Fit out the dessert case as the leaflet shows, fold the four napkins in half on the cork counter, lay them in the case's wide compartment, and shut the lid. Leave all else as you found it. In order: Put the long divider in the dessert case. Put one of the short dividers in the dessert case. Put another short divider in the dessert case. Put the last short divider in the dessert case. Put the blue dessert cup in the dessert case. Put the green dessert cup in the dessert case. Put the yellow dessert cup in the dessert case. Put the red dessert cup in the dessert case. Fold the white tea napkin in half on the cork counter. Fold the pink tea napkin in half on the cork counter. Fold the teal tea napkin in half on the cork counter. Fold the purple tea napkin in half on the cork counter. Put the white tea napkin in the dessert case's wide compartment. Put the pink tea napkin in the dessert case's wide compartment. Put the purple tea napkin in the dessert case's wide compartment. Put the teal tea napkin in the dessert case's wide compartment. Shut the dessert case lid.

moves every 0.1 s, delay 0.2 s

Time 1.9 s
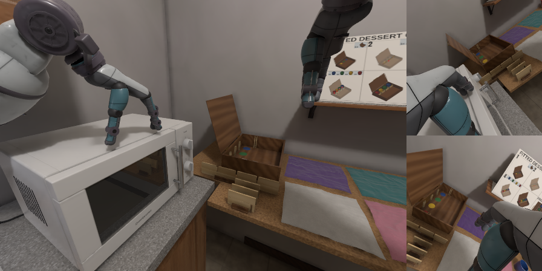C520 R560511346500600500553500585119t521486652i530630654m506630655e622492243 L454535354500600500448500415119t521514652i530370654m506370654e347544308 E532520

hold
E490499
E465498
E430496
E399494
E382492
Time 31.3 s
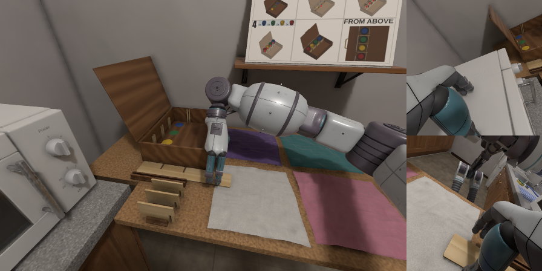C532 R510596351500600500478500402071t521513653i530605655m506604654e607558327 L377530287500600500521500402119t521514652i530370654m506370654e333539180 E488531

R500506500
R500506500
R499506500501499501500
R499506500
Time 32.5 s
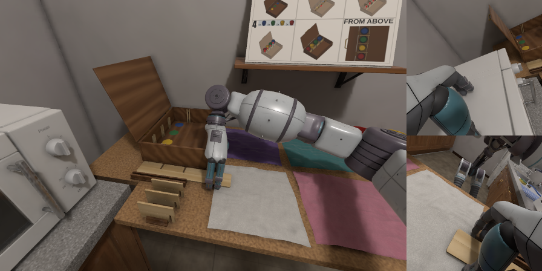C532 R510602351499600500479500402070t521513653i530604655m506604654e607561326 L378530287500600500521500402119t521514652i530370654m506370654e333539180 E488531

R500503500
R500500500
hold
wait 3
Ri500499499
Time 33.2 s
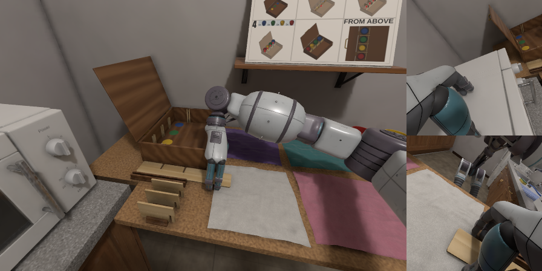C532 R510603351499600500479500402070t521513653i530603654m506604654e607562326 L378530287500600500521500402119t521514652i530370654m506370654e333539180 E488531

Ri500500499
Rt500503500i500497500m500496500
Rt500507500i500494500m500493500
Rt500510500m500490500
Rt500504500i500495500m500495500
Rt500503500i500495500m500496500
Rt500498500i500500501m501500500
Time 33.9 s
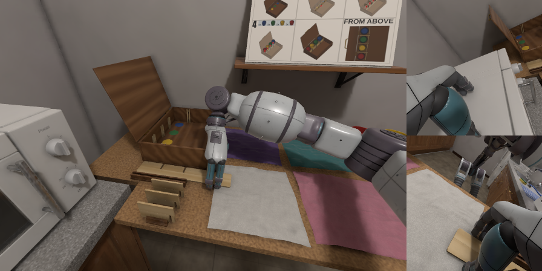C532 R510603351499600500479500402059t521519653i530598654m506597654e607562326 L377530287500600500521500402119t521514652i530370654m506370654e333539180 E488531

Rt500505499i500497500m500497500
Rt500506499
Ri500496499m500497499
Rt500505500m500497500
Ri500497500m500497500
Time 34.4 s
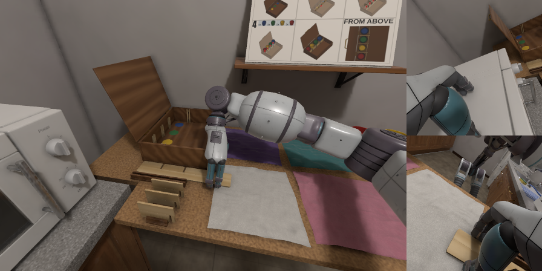C532 R510603351499600500479500402052t521522653i530595655m506594654e607562326 L378530287500600500521500402119t521514652i530370654m506370654e333539180 E488531

Ri500497500m500497500
Rt500504499i500497500m500496499
Ri500497500
Ri500497500m500499500
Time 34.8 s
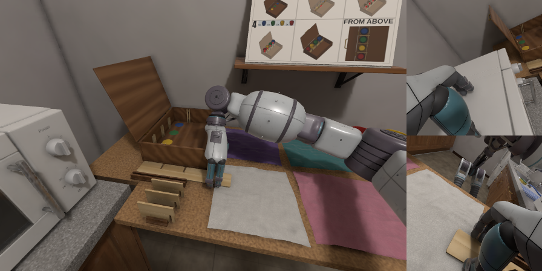C532 R510603351499600501479500402043t521528653i530591654m506591654e607562326 L377530287500600500521500402119t521514652i530370654m506370654e333539180 E488531

Rt500500501i500499500m500501500
Rm500498500
R500501500t500498501i500501500m500499500
R500499500t500492500i500506500m500505500
R500496501t500486500i500511500m500512500
R500492501499501499500t500486500i500512500m500513500
R500490500
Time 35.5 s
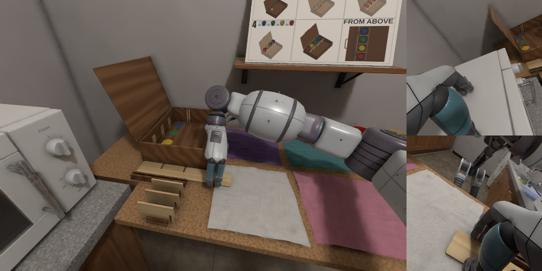C532 R510602351499600501479500402048t521525653i530594654m506593654e607562326 L378530287500600500521500402119t521514652i530370654m506370654e333539180 E488531

R500489499i500503500
R500491500
R500493500
hold
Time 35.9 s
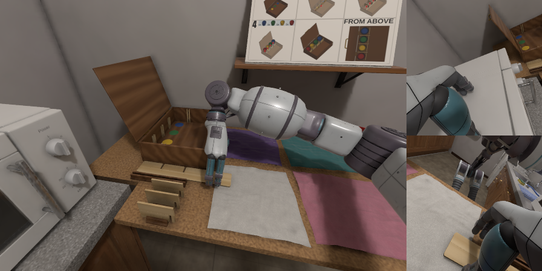C532 R510598351500600500478500402070t521513653i530603654m506603654e607560327 L378530287500600500521500402119t521514652i530370654m506370654e333539180 E488531

R500499500
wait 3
Rt500496501i499505501m500492498
Rt500488501i496513501m500470484
Rt500480500i494521499m501457463
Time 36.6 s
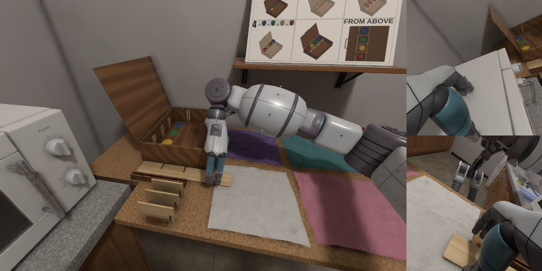C532 R510597351500600500478500402070t521513653i530603654m506604654e607560327 L377530287500600500521500402119t521514652i530370654m506370654e333539180 E488531

Rt500479498i493520497m502464452
Rt500485498m502481462
Rm501494480
Rm501497491
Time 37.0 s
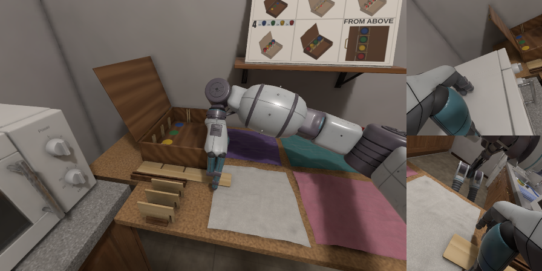C532 R510597351500600500478500402078t521494653i524624654m507561618e607560327 L378530287500600500521500402119t521514652i530370654m506370654e333539180 E488531

Ri500501500m500499493
hold
Rt500505501i500495501
Rt500508501i500488502
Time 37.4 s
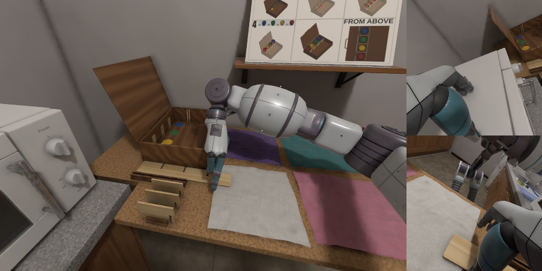C532 R510597351500600500478500402085t521487652i522630652m508554595e607560327 L378530287500600500521500402119t521514652i530370654m506370654e333539180 E488531

Rt500511501i500486502
Rt500511501i500487501
Rt500511500i500489500
Rt500511500i500489500
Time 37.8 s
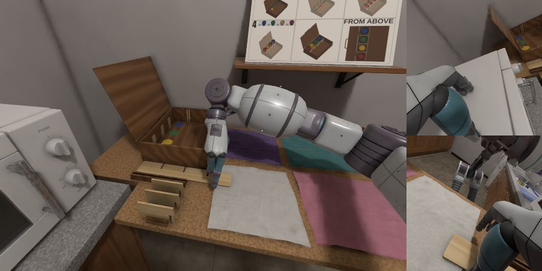C532 R510597351500600500478500402069t521496653i522617655m508554593e607560327 L378530287500600500521500402119t521514652i530370654m506370654e333539180 E488531

Rt500510500i500494499
Rt500507499i500495498
Rt500503500i500497497
Rt500502498
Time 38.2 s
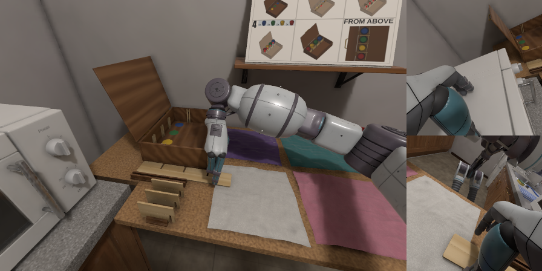C532 R510597351500600500478500402050t521509653i522605654m508554593e607560327 L378530287500600500521500402119t521514652i530370654m506370654e333539180 E488531

Rt500503499i500499500
Rt500505500i500496499m500500498
Rt500499500i500500499m501500500
Rt500500499i500501500
Rt500499498i500503500m500500501
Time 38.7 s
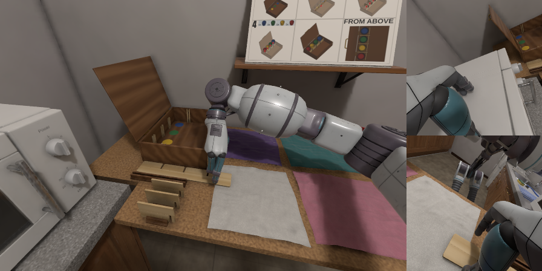C532 R510597351500600500478500402043t521514652i522601652m508554593e607560327 L377530287500600500521500402119t521514652i530370654m506370654e333539180 E488531

Rt501500498
hold
Rt498500500
R499501500t497500500
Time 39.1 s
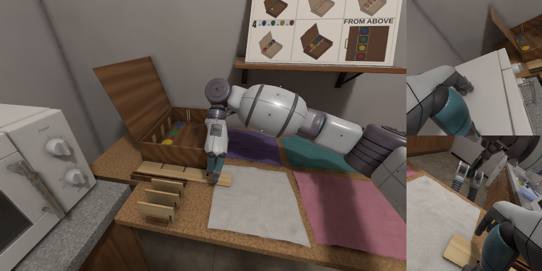C532 R510597351500600500478500402044t522514650i522602651m508554593e607560327 L377530287500600500521500402119t521514652i530370654m506370654e333539180 E488531

R498503501
R496504501
R496505501
R496505501
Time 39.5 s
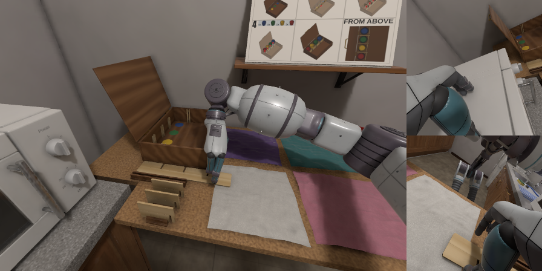C532 R510598351500600500479500402044t520514650i522602651m508554593e606560327 L377530287500600500521500402119t521514652i530370654m506370654e333539180 E488531

R497505501
R497505501
R497505501
R497505501
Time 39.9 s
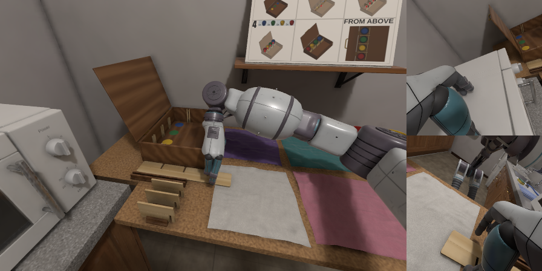C532 R508599351500600500479500402044t520514650i522602651m508554593e605561327 L378530287500600500521500402119t521514652i530370654m506370654e333539180 E488531

hold
R499503500
R500502500
R500503500
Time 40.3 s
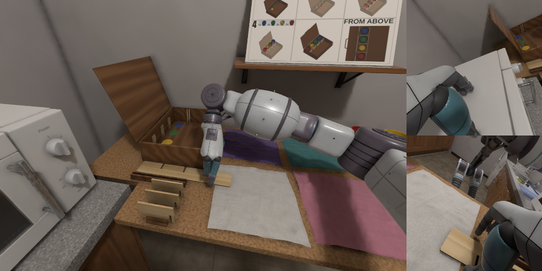C532 R507601352500600500479500402044t520514650i522602651m508554593e604562328 L378530287500600500521500402119t521514652i530370654m506370654e333539180 E488531

R500503500
R500503500
R500503500
R500502500
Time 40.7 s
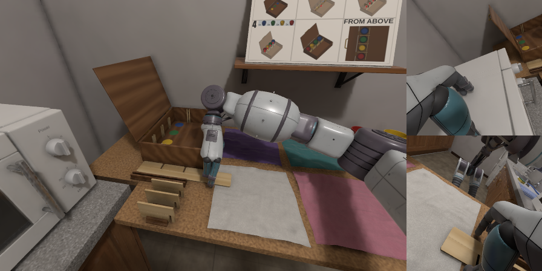C532 R507602352500600500479500402044t520514650i522602651m508554593e604563328 L377530287500600500521500402119t521514652i530370654m506370654e333539180 E488531

R500503500
R500503500e501498500
R500503500
R500502500t501500500
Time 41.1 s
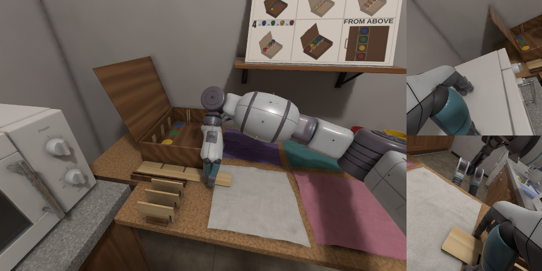C532 R507603352500600500479500402044t520514650i522602651m508554593e604563327 L377530287500600500521500402119t521514652i530370654m506370654e333539180 E488531

R500500500t500500499i499500500
Rt502500500
Rt499500500
Rt499500500
Rt499500500
hold
Rt502501497i501497495
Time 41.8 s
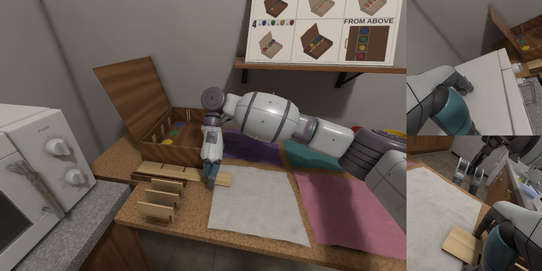C532 R507604351500600500479500402044t519514650i521602651m508554593e604563327 L378530287500600500521500402119t521514652i530370654m506370654e333539180 E488531

Rt503503499i501497500
Rt502509501i501491498m500500497
R500501500t502515498i502486497m500499496
R500502500t500500497i500502499m500500501
R500502500t500499497i500503501m500500501
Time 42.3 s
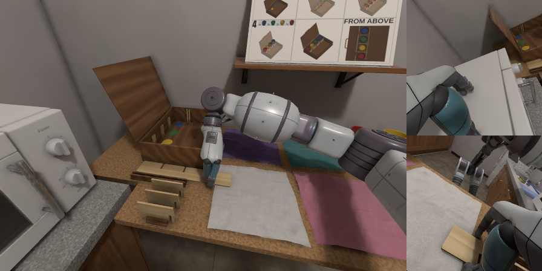C532 R507604351500600500479500402035t522519650i522596649m508554592e604563327 L378530287500600500521500402119t521514652i530370654m506370654e333539180 E488531

R500503500t499498498i499503501m500501498
Rt500501499m500500496
Rt500502499i500497499m500500496
R500502501i500497499m500500496
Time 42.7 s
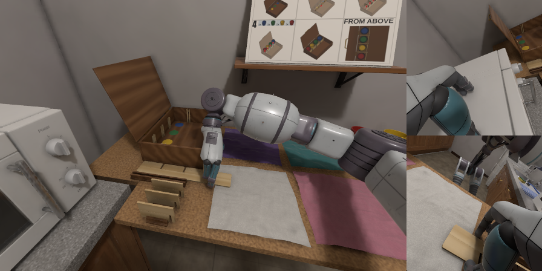C532 R507604351500600500479500402034t522521646i522596649m508554591e604563327 L378530287500600500521500402119t521514652i530370654m506370654e333539180 E488531

Rm500500496
Rt500499500i500499500m500500496
Rm500500496
hold
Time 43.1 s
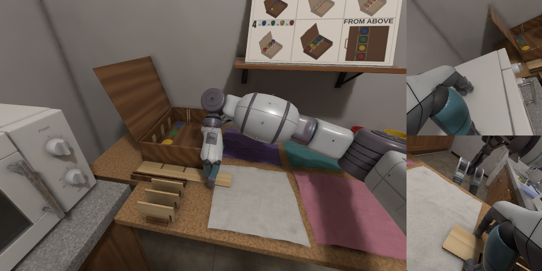C532 R507605351500600499479500402032t522523645i522595648m508554586e604563327 L378530287500600500521500402119t521514652i530370654m506370654e333539180 E488531

Rm500501498
Ri500499499m500500501
Rm500500503
R500502500t500501499m500500504
Rm500500503
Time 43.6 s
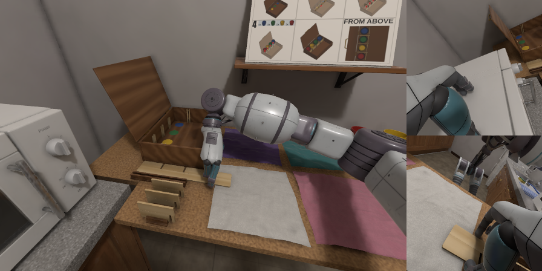C532 R507605352500600499479499402033t522521645i522595648m508555581e604563327 L378530287500600500521500402119t521514652i530370654m506370654e333539180 E488531

Rm500500502
Rm500500502
R500502500
hold
Ri500499499
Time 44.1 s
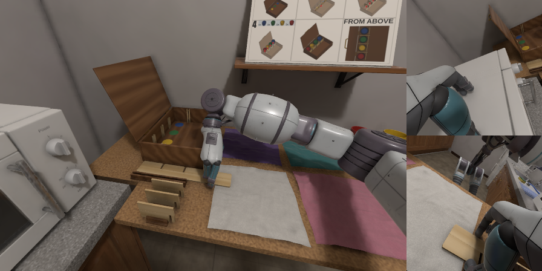C532 R507605351500600499478500402033t522522644i522595647m508555587e604563327 L378530287500600500521500402119t521514652i530370654m506370654e333539180 E488531

Rt500501499
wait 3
Rm500500499
hold
R501502501
Rt500501499
Ri500498499
R500501500
Rm500500499
R500501500
Rt501501499
R500502500
Ri500499499
hold
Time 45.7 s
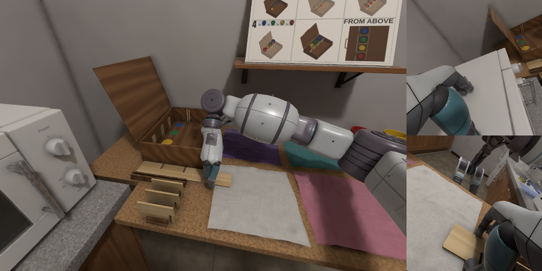C532 R507605351500600500478500402031t523523642i523595645m508555585e604563327 L378530287500600500521500402119t521514652i530370654m506370654e333539180 E488531

hold
R500500500i500498499
R500499500
R500497501t500501499
R500496500
R500495500
R500494500t500501499i500498499m500500499
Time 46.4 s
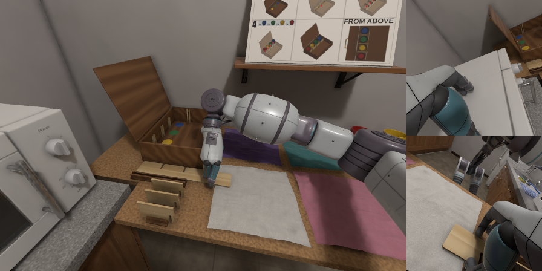C532 R507605352500600500478500402030t523524641i523593643m508555585e604563327 L378530287500600500521500402119t521514652i530370654m506370654e333539180 E488531

R500495500t501497497i500502497m500500508
Rt501500493i501500492
Ri501500493
Rt500500499i500501501m500500501
